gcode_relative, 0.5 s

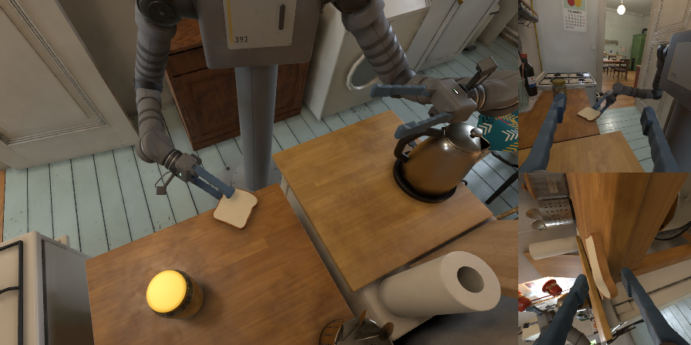R 435 -136 9, 55 77 -31, -18 -26 -95, 56. L 398 251 275, 1 -100 -7, -99 -1 -10, 124. Camera 781 -80 700, -51 6 -86, 11 99 0

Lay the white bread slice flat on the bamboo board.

T1 G91 G1 X0.0 Y0.1 Z0.0 A0.0 B0.0 C-0.3 S15.8
